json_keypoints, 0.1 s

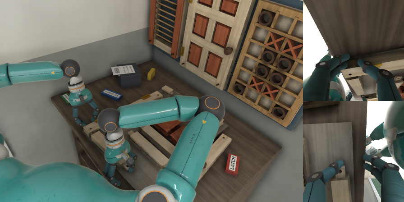R 260 -84 28, -10 -19 -98, -84 54 -1, 48, tips 0 -33 146, 12 31 147, -12 31 147. L 456 136 35, -17 -29 -94, 67 -73 10, 21, tips 0 18 145, 12 -17 147, -12 -22 148. Base. Camera -155 -243 742, 75 14 -65, 24 -97 6
{"right": {"points": [273.0, -60.9, 145.0, 289.0, -101.8, 28.3, 232.0, -65.7, 27.3], "thumb": [0.0, -33.2, 146.1], "index": [11.5, 31.4, 146.9], "middle": [-11.5, 31.4, 146.5]}, "left": {"points": [476.7, 170.7, 148.5, 470.0, 121.2, 37.4, 442.3, 151.4, 33.3], "thumb": [0.0, 18.5, 145.4], "index": [11.5, -17.4, 146.8], "middle": [-11.5, -22.1, 147.6]}, "base": [0.0, 0.0, 0.000]}

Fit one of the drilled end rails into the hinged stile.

{"right": {"points": [278.4, -53.3, 145.2, 295.1, -92.3, 28.1, 238.0, -57.4, 27.5], "thumb": [0.0, -32.3, 145.1], "index": [11.5, 32.0, 146.9], "middle": [-11.5, 31.6, 146.5]}, "left": {"points": [474.2, 166.6, 147.2, 462.0, 121.3, 36.0, 444.4, 140.2, 33.3], "thumb": [0.0, 18.6, 145.4], "index": [11.5, -17.8, 146.7], "middle": [-11.5, -12.7, 145.5]}, "base": [-0.1, 0.0, 0.000]}
